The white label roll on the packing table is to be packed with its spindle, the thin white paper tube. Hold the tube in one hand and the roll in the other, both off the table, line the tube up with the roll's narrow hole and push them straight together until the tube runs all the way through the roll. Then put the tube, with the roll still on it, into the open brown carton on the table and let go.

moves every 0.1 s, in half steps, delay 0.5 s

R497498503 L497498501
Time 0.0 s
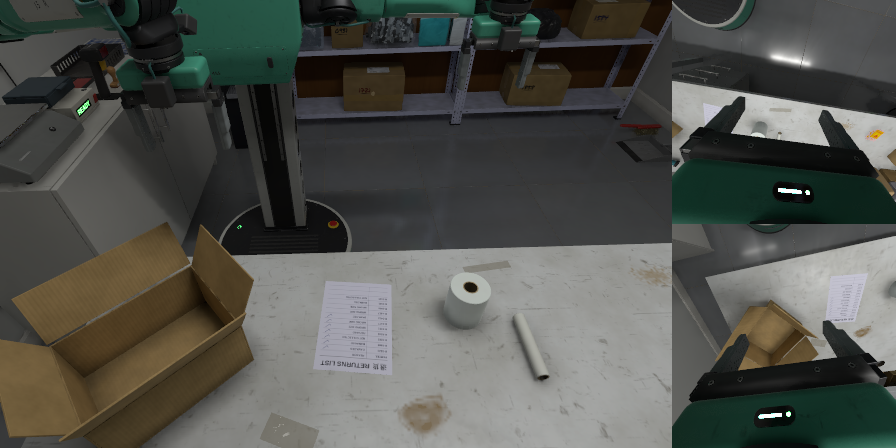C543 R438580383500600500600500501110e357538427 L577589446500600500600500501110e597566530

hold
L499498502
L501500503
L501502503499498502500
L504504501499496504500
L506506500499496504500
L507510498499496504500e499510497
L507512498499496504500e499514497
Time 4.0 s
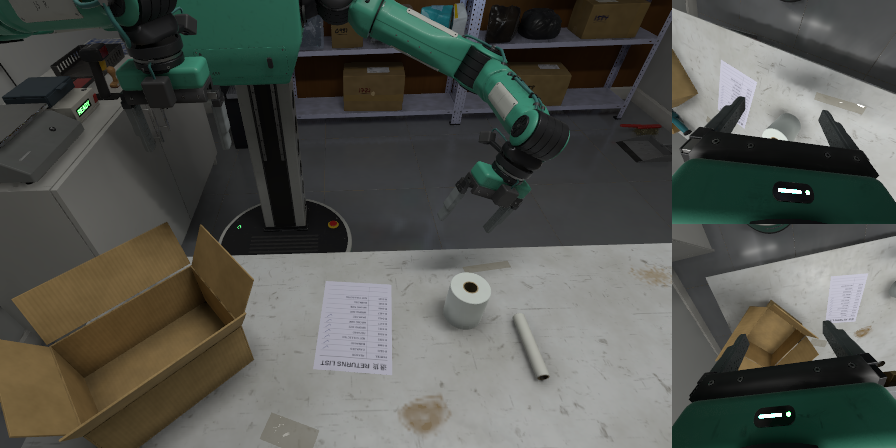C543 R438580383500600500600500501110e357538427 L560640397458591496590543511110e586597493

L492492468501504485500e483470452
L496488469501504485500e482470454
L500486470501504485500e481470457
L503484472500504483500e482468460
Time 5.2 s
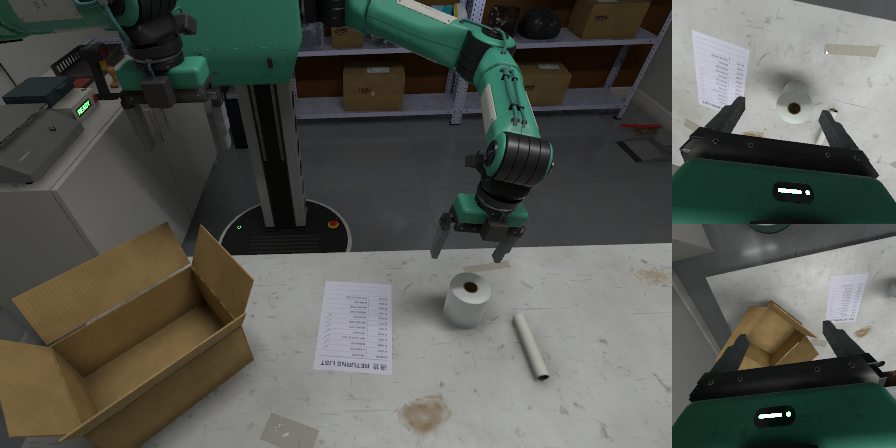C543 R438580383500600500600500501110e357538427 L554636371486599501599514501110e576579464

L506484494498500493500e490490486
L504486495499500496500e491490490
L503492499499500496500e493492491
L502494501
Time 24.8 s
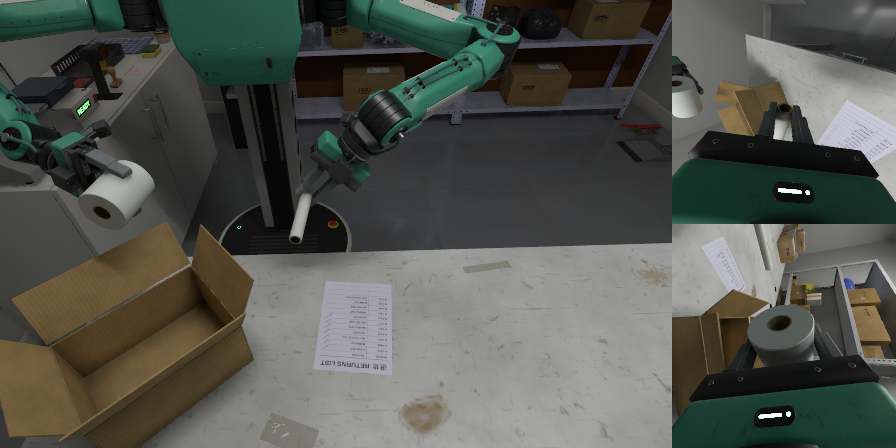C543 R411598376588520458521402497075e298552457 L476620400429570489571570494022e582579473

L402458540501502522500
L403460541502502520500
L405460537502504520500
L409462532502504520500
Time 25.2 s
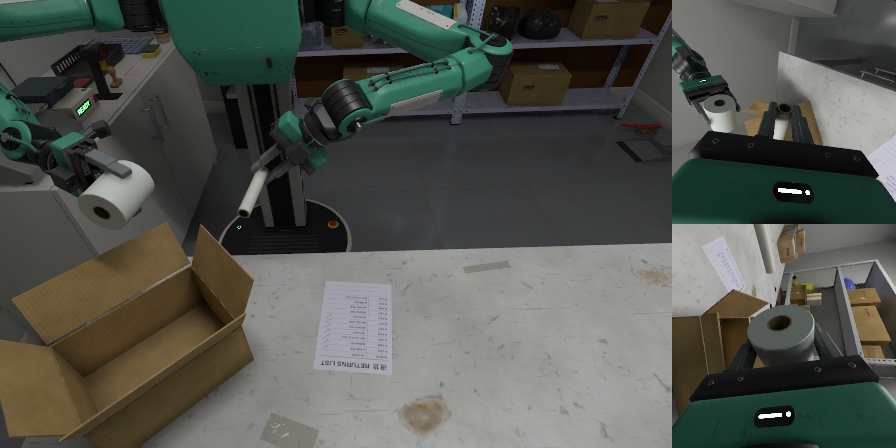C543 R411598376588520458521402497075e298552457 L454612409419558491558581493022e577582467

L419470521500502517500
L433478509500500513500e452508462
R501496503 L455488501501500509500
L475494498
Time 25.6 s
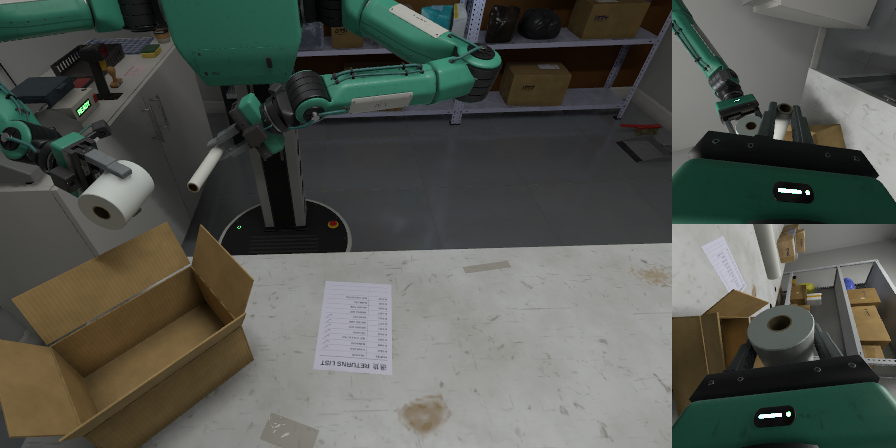C543 R411598376588520458521402497075e298552457 L435604417412546493547588494022e569585458

R501496503500500500500 L490496499499500502500
hold
hold
hold
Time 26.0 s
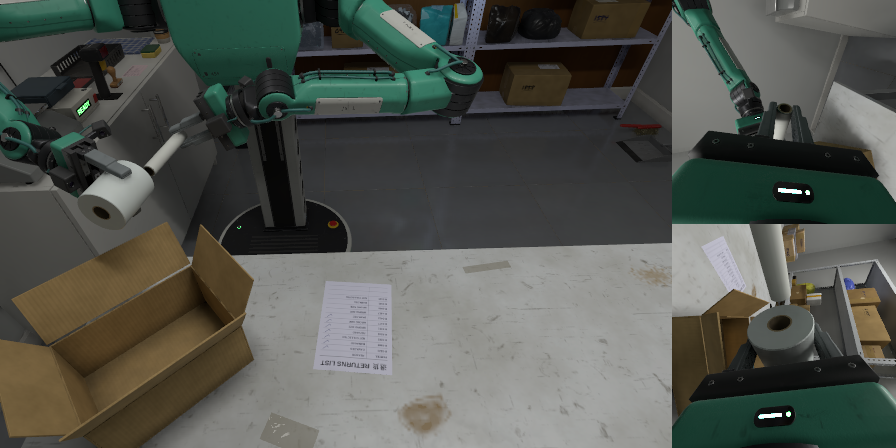C543 R411598376588520458521402497075e298552457 L415597421406535495535594494022e558588448

hold
L503500503
L505500504
hold
L501498503
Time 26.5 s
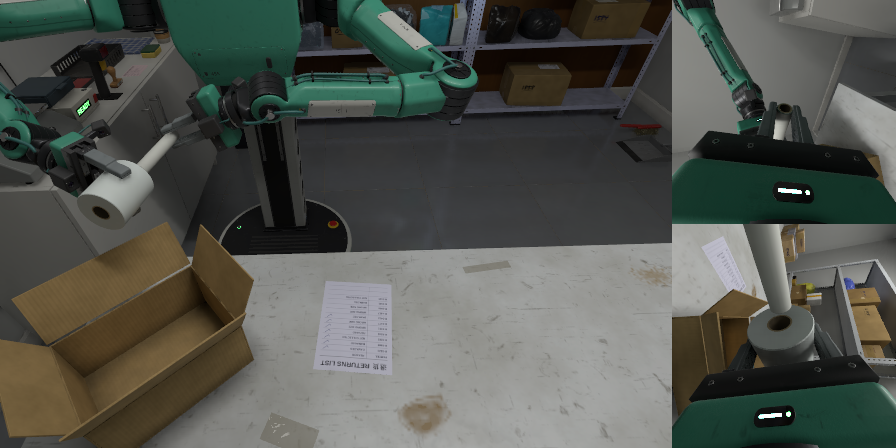C543 R411597376588520458520402497075e298551457 L413597420406533495534594494022e555588446

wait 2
L497498497
L492498493
L489500490502502501500
L491500490
L495498496
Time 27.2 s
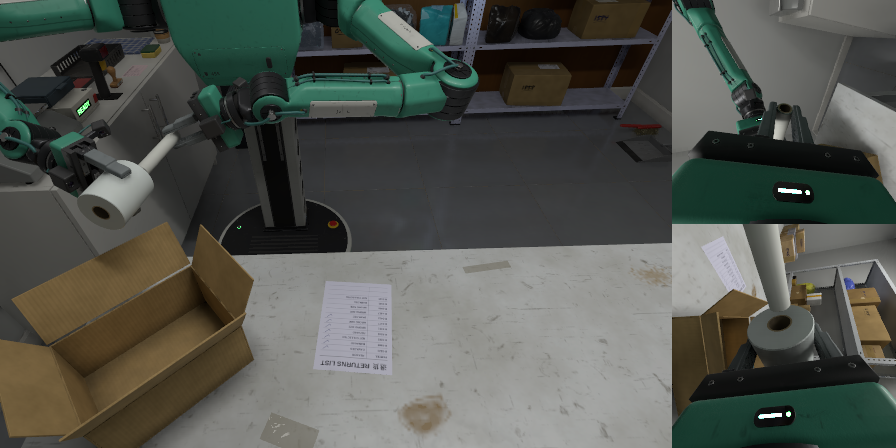C543 R411597376588520458520402497075e298551457 L413597420406533495534594494022e555589447

hold
hold
hold
hold
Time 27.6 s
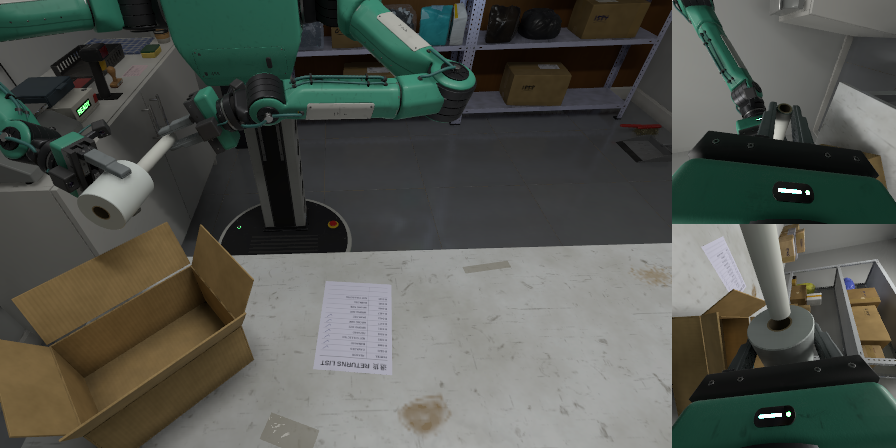C543 R411597376588520458520402497075e298551457 L412597418406533496533594494022e553589445

L501500503
L502500501
L502500501
L500498500
L500498500
L500498500
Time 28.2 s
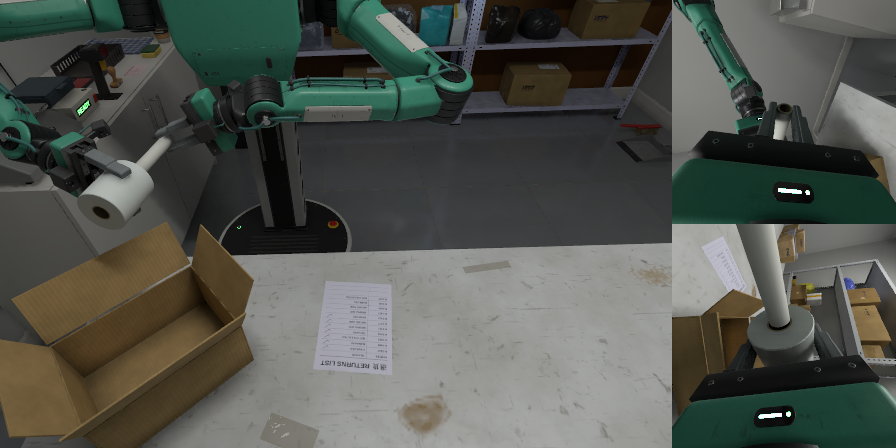C543 R411597376588520458520402497075e298551457 L411597417406533497533594495022e552590445

L501498498
L501498498
R502498505 L501498498
R503498510 L499498496
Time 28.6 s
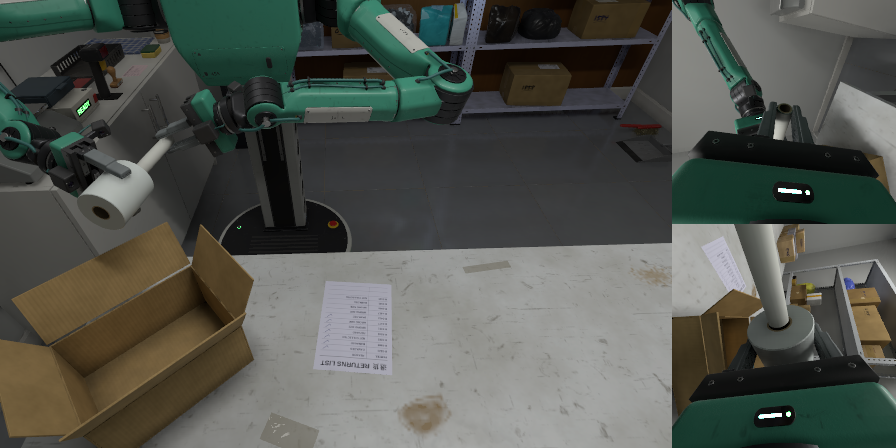C543 R411597376588520458520402497075e298551457 L411598417406533497533594495022e552590445

R502496511 L500498494
R502496511 L498498493
R504496514 L498498493
R504496514 L499498491
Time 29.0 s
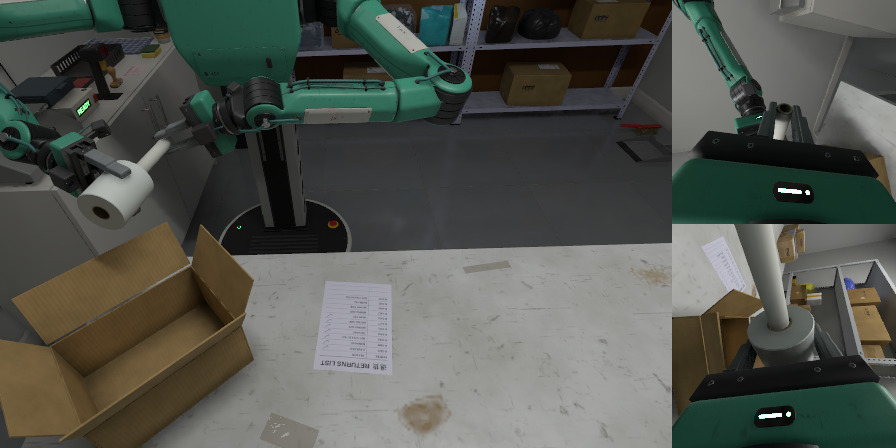C543 R411597376588520458520402497075e298551457 L411598416406533497533594495022e552590445

R504496514 L501498492
R504498512 L500498494
R502498513 L498498493
R502498513 L499498491
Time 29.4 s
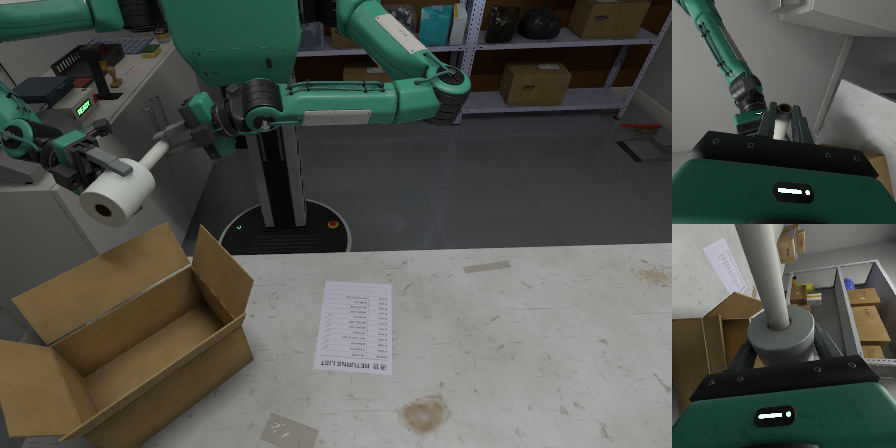C543 R411598378588520458521402497075e297552458 L410598414406533497533594495022e551591444

R502496513 L499498491
R504496514 L501498492
R504496514 L501498492
R504496514 L499498491
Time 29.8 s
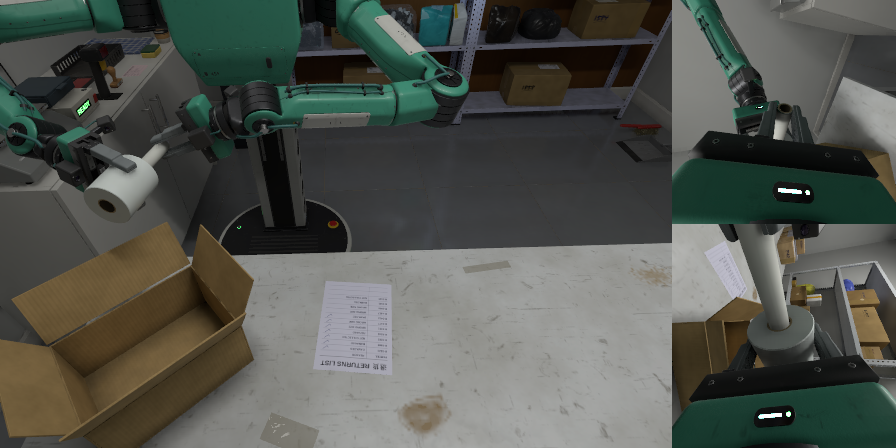C543 R412597380588520458521402497075e296553459 L410598412406533497533594494022e550591444

R504496512 L498498493501498498500
R504498512 L500498494
R504498514 L501498492
R504496514 L499498491
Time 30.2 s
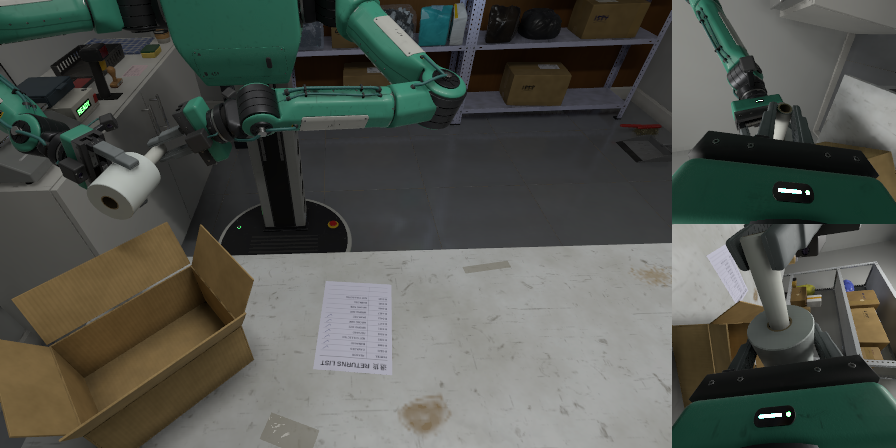C543 R412598383588520458520402497075e295554460 L410598409406533497533594494022e549592443

R502496513 L498498493e493500496
R502498513 L501498492e493498496
R504496514 L501498492
R504496512 L500498494
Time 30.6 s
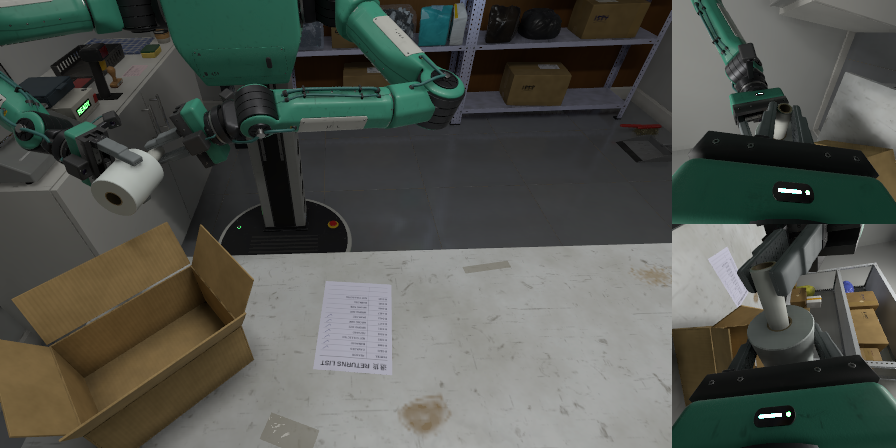C543 R412597385588520458521402497075e294555461 L409598407406534496534594495022e548592443

R501498498 L502498507
hold
hold
hold
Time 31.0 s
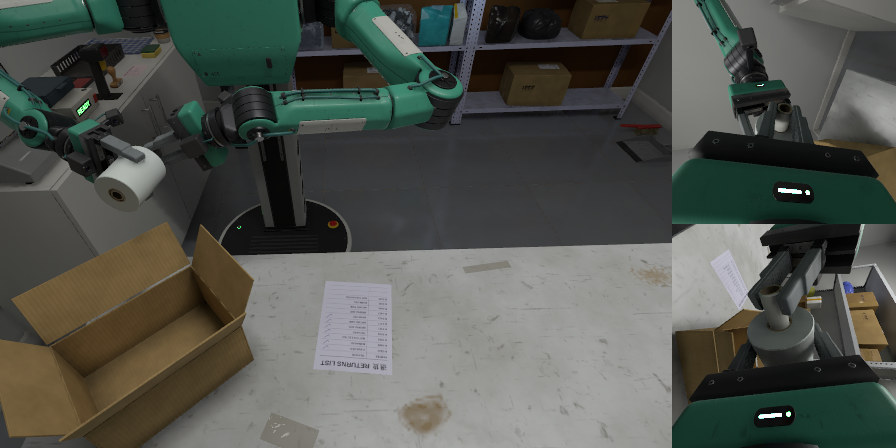C543 R413598387588520458520402497075e293556463 L409598405406534496534594495022e547591442

hold
hold
hold
R502496505 L502498501
